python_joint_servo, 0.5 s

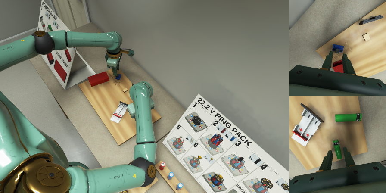R joints 50 25 -48 93 98 -134 26, 489 -166 44, 1 1 -100, 93 -36 1, 33. L joints 86 8 -93 45 114 -96 5, 609 112 65, 0 1 -100, -88 -48 -1, 29. Torso joints 356. Base. Camera 140 -449 878, 45 34 -83, 64 -76 3
right.servo_j([0.875, 0.440, -0.829, 1.628, 1.708, -2.334, 0.460])
right.gripper.move(0.033)
left.servo_j([1.493, 0.147, -1.618, 0.789, 1.987, -1.672, 0.094])
left.gripper.move(0.029)
torso.move(0.356)
base.move(0.000, 0.000, 0.000)

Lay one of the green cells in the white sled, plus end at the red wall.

right.servo_j([0.836, 0.419, -0.801, 1.610, 1.645, -2.315, 0.416])
